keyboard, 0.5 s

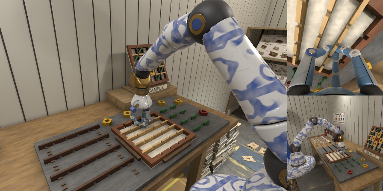R 8 411 640, 3 100 0, -63 2 78, 7, tips 0 -16 147, 8 5 146, -6 6 146. Base. Camera 452, 2 39 92, 100 -4 0

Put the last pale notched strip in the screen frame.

> f1 z21 thumb 0 -11 0 index 11 7 1 middle -13 7 1
